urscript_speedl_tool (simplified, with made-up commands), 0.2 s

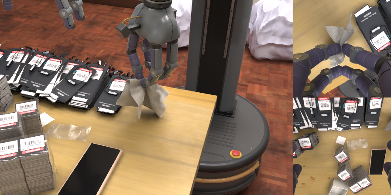R -229 286 704, 0 100 0, 95 0 -31, 151, tips 22 -87 176, 22 87 176, -22 87 176, -22 -87 176. L 9 437 695, -7 100 5, -61 -8 79, 0, tips 22 7 176, 22 -10 176, -22 -5 176, -22 7 175. Camera 547, 0 58 81, 100 0 0

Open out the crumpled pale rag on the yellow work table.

right: speedl(in_tool([0.000, 0.000, 0.000, 0.00, 0.00, 0.00]), a=5)
right: rq_move(0)
right: set_thumb([0.000, 0.000, 0.000])
right: set_index([0.000, 0.000, 0.000])
right: set_middle([0.000, 0.000, 0.000])
right: set_ring([0.000, 0.000, 0.000])
left: speedl(in_tool([-0.013, 0.045, 0.000, -0.08, 0.06, -1.07]), a=5)
left: rq_move(255)
left: set_thumb([0.000, 0.000, 0.000])
left: set_index([0.000, 0.000, 0.000])
left: set_middle([0.000, 0.000, 0.000])
left: set_ring([0.000, 0.000, 0.000])
